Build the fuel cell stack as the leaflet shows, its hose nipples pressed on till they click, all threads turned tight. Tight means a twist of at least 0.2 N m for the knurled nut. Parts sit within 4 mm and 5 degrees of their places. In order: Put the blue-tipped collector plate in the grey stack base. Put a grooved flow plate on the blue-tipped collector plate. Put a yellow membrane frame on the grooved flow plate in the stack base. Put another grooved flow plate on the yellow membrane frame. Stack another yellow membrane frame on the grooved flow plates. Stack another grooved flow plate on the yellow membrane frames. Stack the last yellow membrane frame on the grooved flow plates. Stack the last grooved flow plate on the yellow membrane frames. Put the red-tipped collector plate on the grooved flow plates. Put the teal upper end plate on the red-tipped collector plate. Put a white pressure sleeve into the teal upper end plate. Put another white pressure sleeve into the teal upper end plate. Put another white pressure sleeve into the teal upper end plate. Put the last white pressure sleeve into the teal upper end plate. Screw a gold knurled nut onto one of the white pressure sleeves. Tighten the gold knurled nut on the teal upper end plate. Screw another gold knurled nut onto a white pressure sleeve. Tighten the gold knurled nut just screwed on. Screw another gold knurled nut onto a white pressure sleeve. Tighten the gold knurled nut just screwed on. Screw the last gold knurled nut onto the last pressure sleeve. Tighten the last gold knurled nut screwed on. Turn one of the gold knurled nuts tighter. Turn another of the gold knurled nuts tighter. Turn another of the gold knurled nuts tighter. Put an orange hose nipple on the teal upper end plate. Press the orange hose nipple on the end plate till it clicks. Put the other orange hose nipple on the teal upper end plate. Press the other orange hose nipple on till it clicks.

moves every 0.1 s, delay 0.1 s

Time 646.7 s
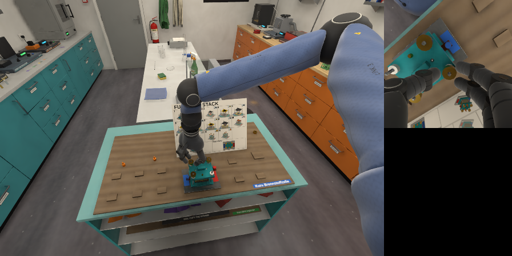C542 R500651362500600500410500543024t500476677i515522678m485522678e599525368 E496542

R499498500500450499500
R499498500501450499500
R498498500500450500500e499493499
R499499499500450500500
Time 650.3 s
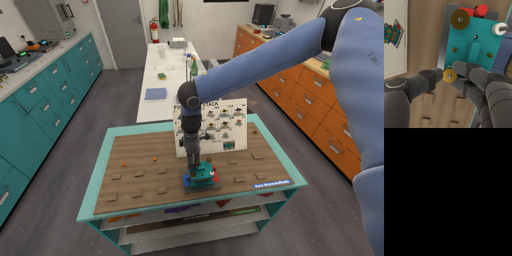C542 R499653363499600500518500402012t500482676i515516677m485516678e594516367 E496542

R500499498500550500500e508513501
R500498498500550500500
R500498498500550500500e506511501
R500499498500551501500
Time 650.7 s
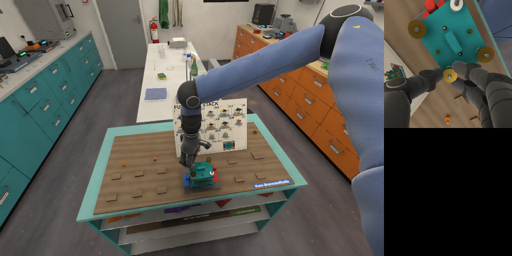C542 R500653363500600500448500415012t500482676i515516677m485516678e596521368 E496542

R500499498500551501500e507511500
R500498498500550500500
R500499498500550500500
R499499498500550500500e505509500
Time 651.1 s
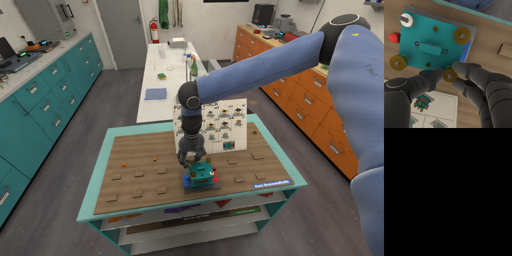C542 R500654363500600500404500472012t500482676i515516677m485516678e598525369 E496542

R499498498500549500500
R499498498500548500500
R499499498500548501500e506512500
R499499498500548501500
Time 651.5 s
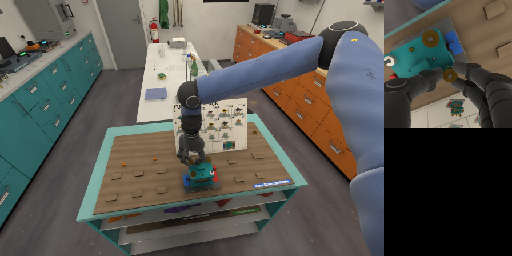C542 R500653362500600500409500542012t500482676i515516677m485516678e600529369 E496542

R499498499500536500500
R499499499500518500500
hold
hold
